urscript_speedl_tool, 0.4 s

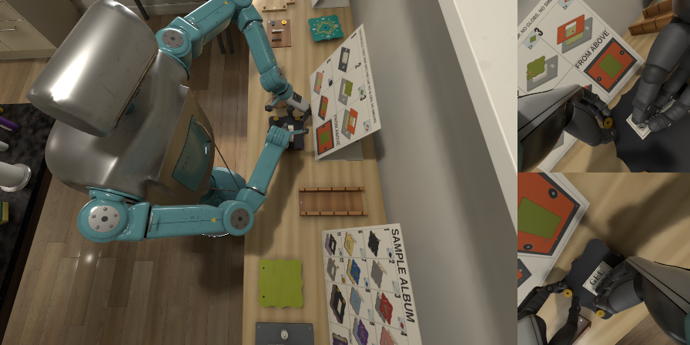R 55 837 469, 14 39 91, -6 92 -39, 5, tips 15 37 124, 21 57 125, 4 57 125. L 106 852 524, 0 100 0, -98 0 18, 26, tips 15 -26 125, 24 -67 125, 6 -67 125. Base. Camera 1718, -6 95 32, 100 6 0

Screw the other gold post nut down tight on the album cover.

speedl(in_tool([0.000, 0.000, 0.000, 0.00, 0.00, 0.00]), a=5) # right
rq_move(219) # right
set_thumb([0.000, 0.000, 0.000]) # right
set_index([0.000, 0.000, 0.000]) # right
set_middle([0.000, 0.000, 0.000]) # right
speedl(in_tool([-0.002, 0.001, 0.005, 0.00, 0.00, 0.00]), a=5) # left
rq_move(186) # left
set_thumb([0.000, 0.000, 0.000]) # left
set_index([0.000, 0.000, 0.000]) # left
set_middle([0.000, 0.000, 0.000]) # left
set_base([0.000, 0.000, 0.000])
